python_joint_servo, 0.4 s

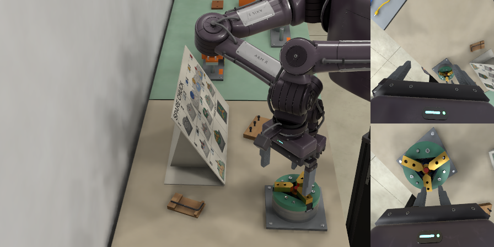R joints 84 23 -117 130 -71 -23 -2, 246 -77 123, 0 0 -100, 27 -96 0, 30. L joints 124 19 -116 91 -76 32 159, 506 82 367, 0 0 -100, 0 -100 0, 110. Torso joints 884. Base. Camera 1168 626 1161, -47 -64 -61, -78 63 -5
right.servo_j([1.473, 0.406, -2.035, 2.271, -1.232, -0.395, -0.029])
right.gripper.move(0.030)
left.servo_j([2.170, 0.331, -2.022, 1.595, -1.324, 0.555, 2.775])
left.gripper.move(0.110)
torso.move(0.884)
base.move(0.000, 0.000, 0.000)

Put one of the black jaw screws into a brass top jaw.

right.servo_j([1.511, 0.764, -2.178, 2.406, -1.133, -0.506, -0.319])
right.gripper.move(0.024)
left.servo_j([2.164, 0.332, -2.023, 1.599, -1.319, 0.548, 2.779])
torso.move(0.887)
